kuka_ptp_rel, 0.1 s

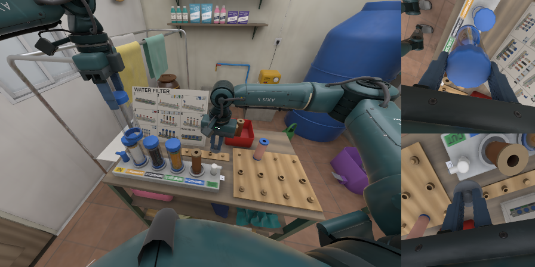R joints 93 41 -95 107 -88 86 -85, 436 -153 186, 0 1 -100, 49 87 1, 14. L joints 116 27 -96 77 -69 101 135, 506 135 378, 0 0 -100, 99 -11 0, 57. Torso joints 466. Base. Head -13 42. Camera 111 -19 561, 72 -16 -67, -22 -98 0

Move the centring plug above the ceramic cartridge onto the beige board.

R: PTP_REL {A1 -0.67, A2 2.85, A3 -1.46, A4 0.64, A5 -1.18, A6 -1.58, A7 -2.13}
R: GRIP(0.2)
L: PTP_REL {A1 -0.03, A2 0.03, A3 -0.01, A4 0.06, A5 -0.02, A6 -0.04, A7 0.02}
L: GRIP(47.5)
